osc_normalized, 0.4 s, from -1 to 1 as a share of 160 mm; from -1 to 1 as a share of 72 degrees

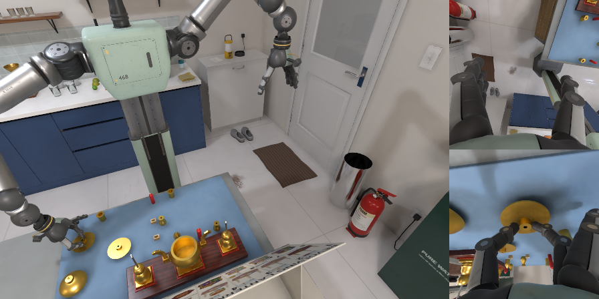R 419 -412 44, 4 37 -93, -99 10 0, 20, tips 0 -18 145, 23 100 132, 0 20 147, -23 102 129. L 455 471 517, 0 0 -100, 0 -100 0, 126, tips 0 76 145, 23 -74 147, 0 -74 147, -23 -74 147. Base. Camera 1144 -89 906, -71 33 -63, 45 89 -3

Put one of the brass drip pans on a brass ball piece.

[0.000, -0.002, 0.001, 0.000, 0.000, 0.000, 0.98, 0.000, 0.085, -0.046, 0.000, -0.030, 0.025, 0.000, -0.170, -0.080, 0.000, -0.031, 0.026, 0.000, 0.000, 0.000, 0.000, 0.000, 0.000, -1.00, 0.000, 0.000, 0.000, 0.000, 0.000, 0.000, 0.000, 0.000, 0.000, 0.000, 0.000, 0.000, 0.000, 0.000, 0.000]
